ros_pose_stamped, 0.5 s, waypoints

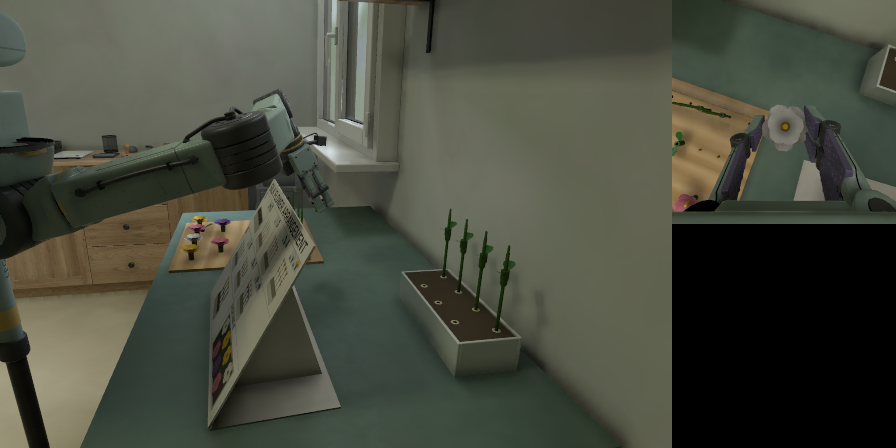R 740 315 192, 43 14 -89, 32 -95 0, 48. Base. Camera 565 -708 465, 20 93 -31, 98 -21 2
pose: {position: {x: 0.7404, y: 0.3151, z: 0.1921}, orientation: {x: -0.959, y: -0.159, z: -0.231, w: 0.036}}
gripper: {position: 0.0484}
base: {forward: 0.0000, left: 0.0000, turn_left: 0.000}

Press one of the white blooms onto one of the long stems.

pose: {position: {x: 0.8758, y: 0.1810, z: 0.2552}, orientation: {x: -0.951, y: -0.201, z: -0.230, w: 0.043}}
gripper: {position: 0.0393}
base: {forward: 0.0000, left: 0.0002, turn_left: 0.000}
